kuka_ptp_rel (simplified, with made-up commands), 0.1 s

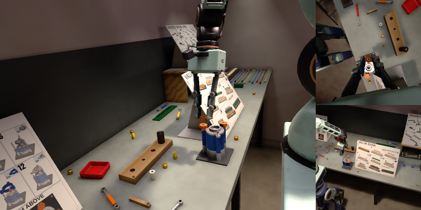R joints 16 13 -28 127 22 50 -144, 309 -183 176, 3 21 -98, 100 -9 1, 25. Torso joints 392. Base. Camera 112 389 411, 50 -80 -31, -86 -49 -12

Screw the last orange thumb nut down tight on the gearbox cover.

PTP_REL {A1 1.46, A2 0.75, A3 -0.23, A4 0.73, A5 -0.25, A6 -0.60, A7 -3.02}
GRIP(0.0)
